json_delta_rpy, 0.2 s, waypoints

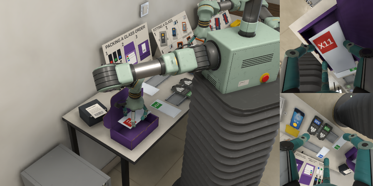R 415 -53 311, 0 0 -100, -57 82 0, 99, tips 0 -58 146, 50 29 146, -50 29 147. L 214 419 119, 3 2 -100, 87 50 3, 77, tips 0 58 146, 33 -25 146, -32 -24 146. Base. Camera -864 812 1134, 75 -29 -60, -37 -93 0

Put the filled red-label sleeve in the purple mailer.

{"right": {"position": {"x": 0.0, "y": 0.6, "z": 0.3}, "rotation": {"roll": -0.1, "pitch": -0.1, "yaw": 0.0}, "thumb": {"thumb_x": 0.0, "thumb_y": -0.2, "thumb_z": 0.0}, "index": {"index_x": 0.1, "index_y": 0.1, "index_z": 0.0}, "middle": {"middle_x": -0.3, "middle_y": 0.1, "middle_z": 0.0}}, "left": {"position": {"x": -0.2, "y": 0.4, "z": -9.8}, "grip": 0.44, "thumb": {"thumb_x": 0.0, "thumb_y": -12.9, "thumb_z": -0.1}, "index": {"index_x": -4.5, "index_y": 8.0, "index_z": -1.7}, "middle": {"middle_x": 4.3, "middle_y": 8.4, "middle_z": -1.5}}, "base": {"forward": -0.2, "left": 0.1, "turn_left": 0.0}}
